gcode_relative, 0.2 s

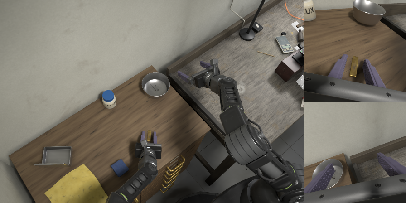R 657 -303 190, 81 -14 -58, -17 -99 0, 110. L 573 2 18, 62 -54 -57, -66 -75 0, 42. Camera 216 321 1261, 35 -31 -89, -62 -78 3

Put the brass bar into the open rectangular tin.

T2 G91 G1 X0.0 Y0.0 Z0.0 A0.0 B-0.2 C0.0 S41.6
